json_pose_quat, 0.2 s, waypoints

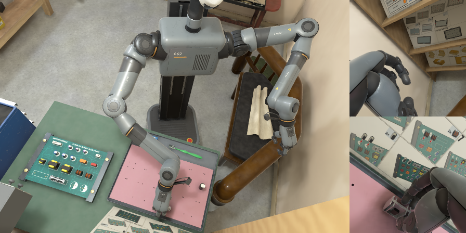R 703 -164 41, 1 0 -100, 92 -39 1, 23, tips 17 26 124, 25 65 125, 6 67 124, -13 40 66. L 512 379 183, 1 0 -100, -97 -26 -1, 11, tips 17 -28 107, 26 -65 109, 6 -44 75, -13 -40 66. Base. Camera 863 -225 1164, -48 13 -87, 11 99 8
{"right": {"position": [0.703, -0.164, 0.041], "rotation": [0.004, 0.834, 0.551, 0.004], "gripper": 0.023, "thumb": [0.017, 0.026, 0.124], "index": [0.025, 0.065, 0.125], "middle": [0.006, 0.067, 0.124], "ring": [-0.013, 0.040, 0.066]}, "left": {"position": [0.512, 0.379, 0.183], "rotation": [0.003, -0.793, 0.610, -0.004], "gripper": 0.011, "thumb": [0.017, -0.028, 0.107], "index": [0.026, -0.065, 0.109], "middle": [0.006, -0.044, 0.075], "ring": [-0.013, -0.040, 0.066]}, "base": [0.000, 0.000, 0.000]}

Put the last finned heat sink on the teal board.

{"right": {"position": [0.703, -0.165, 0.038], "rotation": [0.001, 0.832, 0.555, 0.005], "gripper": 0.009, "thumb": [0.017, 0.033, 0.124], "index": [0.025, 0.057, 0.125], "middle": [0.006, 0.058, 0.124]}, "left": {"position": [0.511, 0.379, 0.183], "rotation": [-0.001, -0.788, 0.615, -0.005], "thumb": [0.017, -0.028, 0.108], "index": [0.026, -0.066, 0.109], "middle": [0.006, -0.044, 0.074]}}
